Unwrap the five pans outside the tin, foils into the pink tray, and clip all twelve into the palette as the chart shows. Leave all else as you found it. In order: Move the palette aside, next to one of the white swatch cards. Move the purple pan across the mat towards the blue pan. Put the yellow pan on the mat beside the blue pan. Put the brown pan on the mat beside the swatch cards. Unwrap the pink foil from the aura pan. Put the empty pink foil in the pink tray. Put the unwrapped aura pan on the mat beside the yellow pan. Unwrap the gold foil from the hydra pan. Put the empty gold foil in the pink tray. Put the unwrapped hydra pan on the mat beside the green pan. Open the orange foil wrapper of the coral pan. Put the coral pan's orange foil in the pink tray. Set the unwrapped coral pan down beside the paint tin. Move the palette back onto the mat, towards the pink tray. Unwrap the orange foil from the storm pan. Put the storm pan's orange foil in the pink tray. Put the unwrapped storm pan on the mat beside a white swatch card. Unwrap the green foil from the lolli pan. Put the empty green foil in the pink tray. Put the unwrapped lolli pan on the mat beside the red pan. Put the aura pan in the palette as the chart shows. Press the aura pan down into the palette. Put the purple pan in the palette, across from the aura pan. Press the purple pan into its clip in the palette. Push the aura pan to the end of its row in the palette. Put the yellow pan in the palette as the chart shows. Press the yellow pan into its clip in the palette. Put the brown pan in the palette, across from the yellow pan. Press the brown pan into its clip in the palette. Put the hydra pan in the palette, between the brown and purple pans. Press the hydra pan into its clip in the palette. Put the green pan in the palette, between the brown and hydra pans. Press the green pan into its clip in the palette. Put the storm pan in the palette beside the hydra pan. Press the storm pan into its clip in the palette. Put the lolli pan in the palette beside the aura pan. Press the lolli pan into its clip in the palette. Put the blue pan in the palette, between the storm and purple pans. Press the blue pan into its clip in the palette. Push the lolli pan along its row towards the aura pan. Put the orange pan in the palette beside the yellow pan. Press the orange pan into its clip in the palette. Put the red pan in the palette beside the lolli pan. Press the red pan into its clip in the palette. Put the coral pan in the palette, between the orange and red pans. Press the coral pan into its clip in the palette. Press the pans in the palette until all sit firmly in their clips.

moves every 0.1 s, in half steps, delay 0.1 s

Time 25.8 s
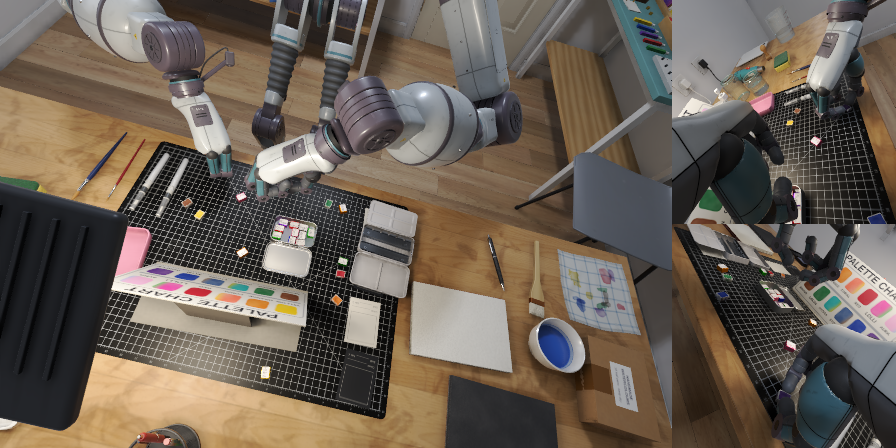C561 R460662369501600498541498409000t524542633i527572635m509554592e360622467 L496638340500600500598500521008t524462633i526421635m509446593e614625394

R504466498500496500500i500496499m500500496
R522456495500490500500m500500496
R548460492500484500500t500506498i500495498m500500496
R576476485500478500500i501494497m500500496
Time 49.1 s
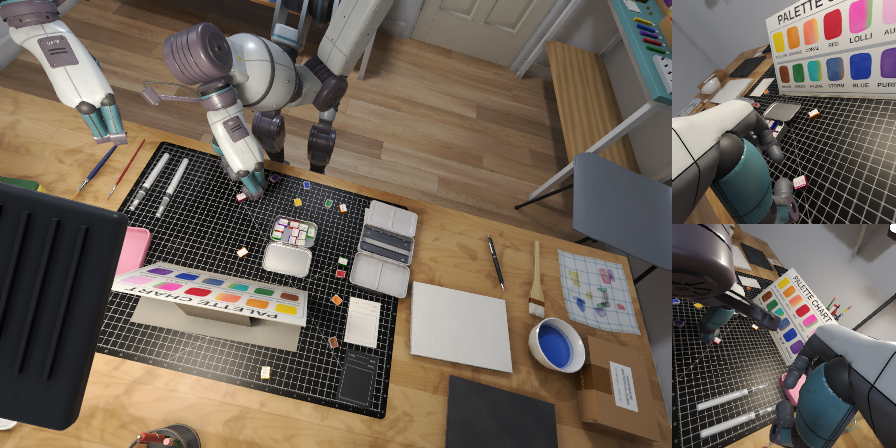C561 R422624355500600500555500416008t524538633i526578636m509554593e341589467 L475651350501600497432503573011t524464633i526419635m509446593e517658447

L499550494500508500500e557512480
L499546498e548510483
L499532498e534506488
L500516500e517502493
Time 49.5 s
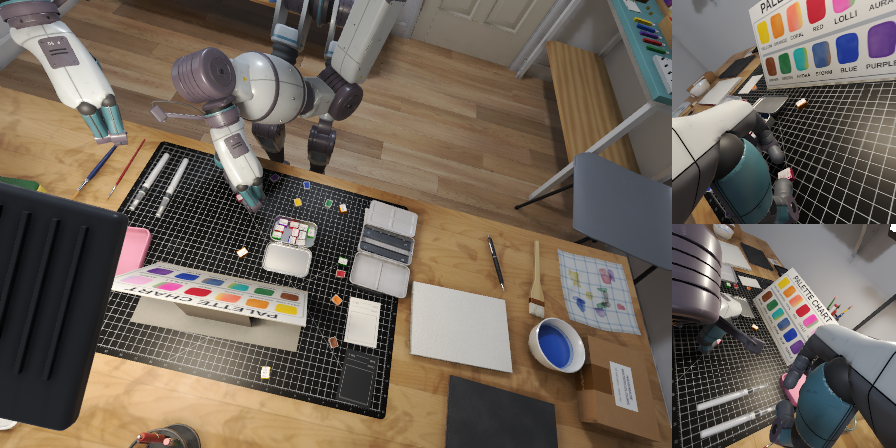C561 R422624355500600500555500416008t524538633i526578636m509554593e341589467 L474660349502600497435504576011t524464633i526419635m509446593e529661442

hold
L500502500
hold
Lt500499500i500502500
Lt500496500i500505500
hold
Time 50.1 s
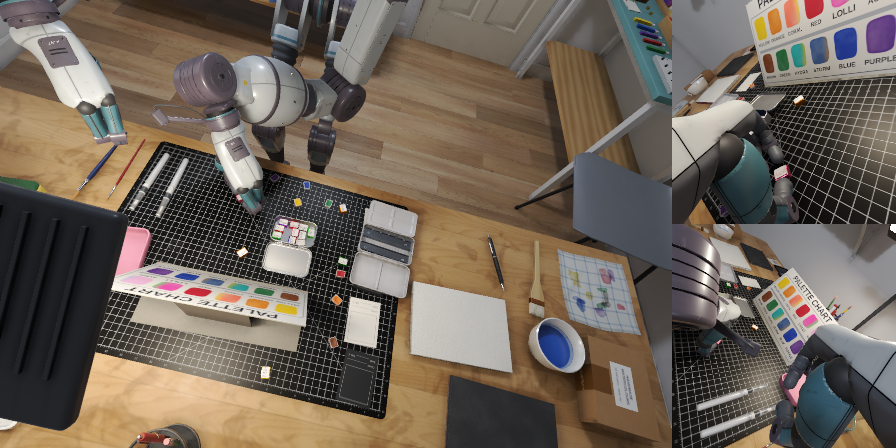C561 R422624355500600500555500416008t524538633i526578636m509554593e341589467 L474662349501600497435503576010t524464633i526420635m509446593e531661442

Li501505500
Lt500498500i501505500
Lt500498500i501505500
Lt500502500i499500500
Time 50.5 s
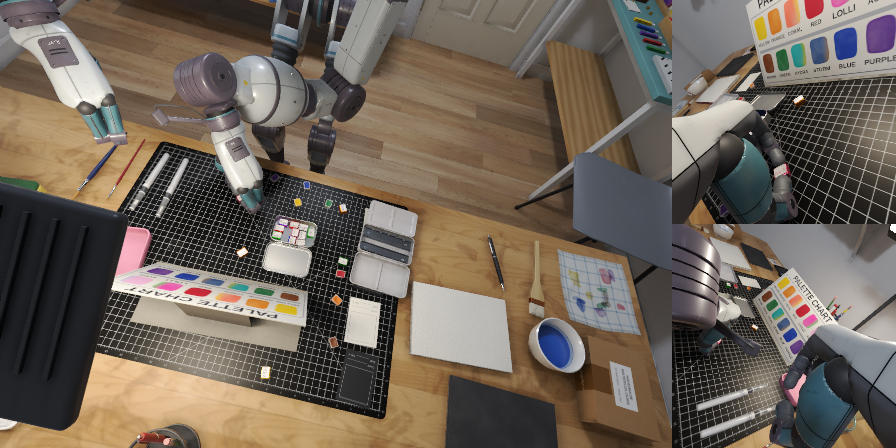C561 R422624355500600500555500416008t524538633i526578636m509554593e341589467 L474662349501600497435503576004t524460633i527426635m509446593e531661442

Lt500498498i500502498m500500499
Lt501494497i501505497m500501496
Lt501491496i501508496
R500500500502500499500 L500496500m500500496
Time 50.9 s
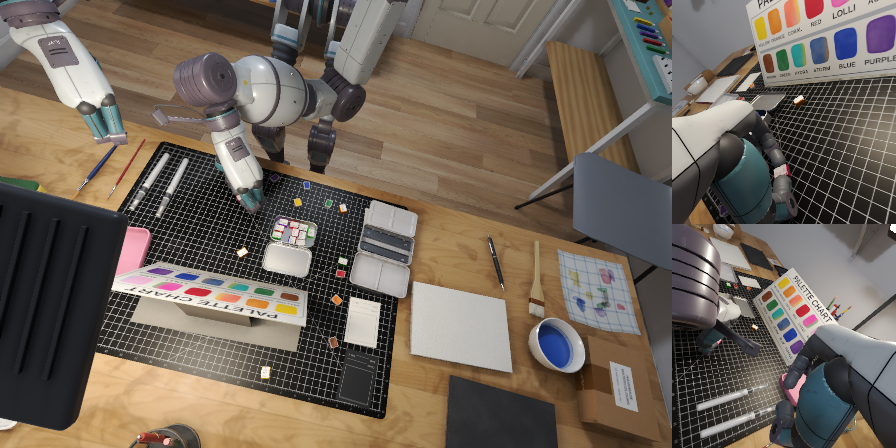C561 R422624355500600500555500416008t524538633i526578636m509554593e341589467 L474662349501600497435503576002t524459632i527428635m509446592e531661442

R504498498504502495500 L500478500499504503500t501491497i502509496m500500496e515500482
R506496494508504489500 L503458501497508506500m500500496e522500474
R510492492513506482500 L506438499493514513500m500500496e530500472
R511492491517506477500 L504426500492520518500m500500496e534500470
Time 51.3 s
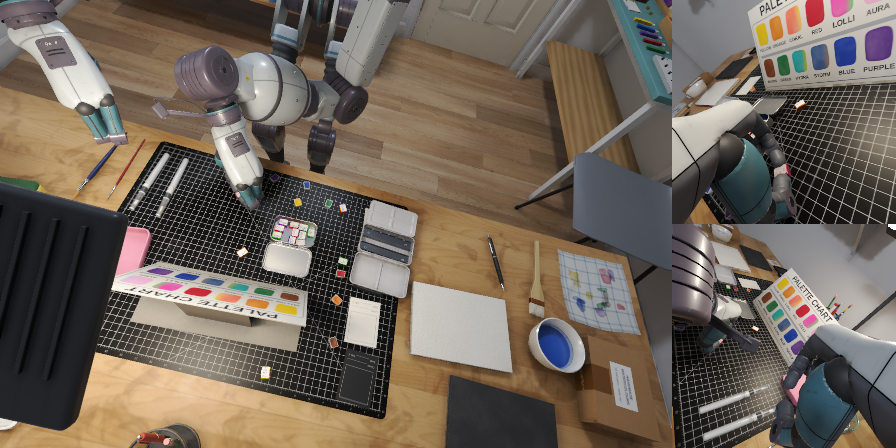C561 R423624354503600503554500416008t524538633i526578636m509554593e341590466 L475657349499600496437503578001t524458632i527428635m509446586e533661439

R513490491520508473500 L504420498492524523500e541498463
R513492491523510471500 L505422497493526524500m500500496e540498469
R514492488524510469500 L507422496492528527500e541496471
R516492487524510469500 L507424496492528527500e532498480
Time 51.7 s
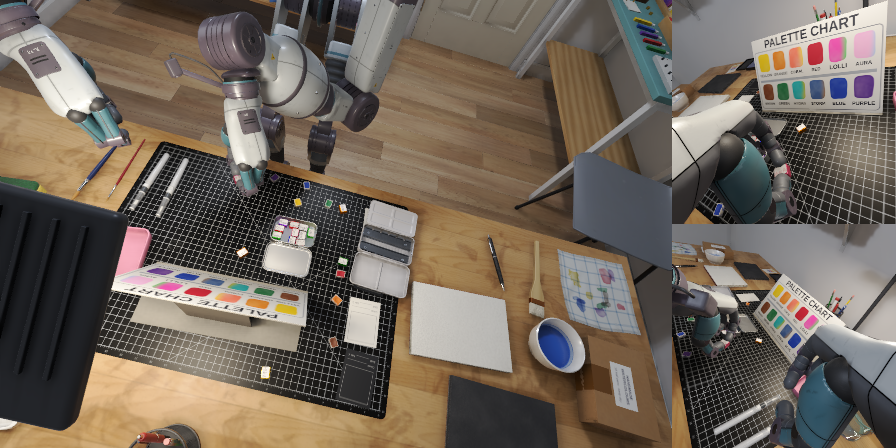C561 R426622353522596516549503413008t524538633i526578636m509554593e343592462 L475642349484598491450500587001t524458633i528428635m509446582e541661432

R517492489526510472500 L507424496492528527500m500498498e521498488
R517492489529512475500 L506422494493528529500e517498489
R517492489530512476500 L506424494491528530500e539494467
R518494488530512476500 L507424492490528528500e568488444
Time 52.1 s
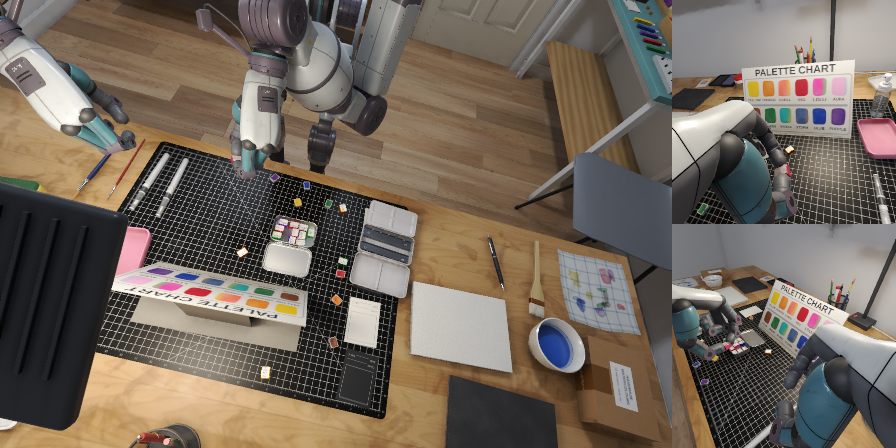C561 R431620352542585530544510411008t524538633i526578636m509554593e345596458 L475626348464593491469498595001t524458633i528428635m509445579e546660429

R519494489530512479500 L509426491490528528500e586480437
R519494489529512477500 L507430487493530529500e593472437
R518494490530512476500 L504450470496530530500e600470445
R518494490530512476500 L502466453499528530500e583476464
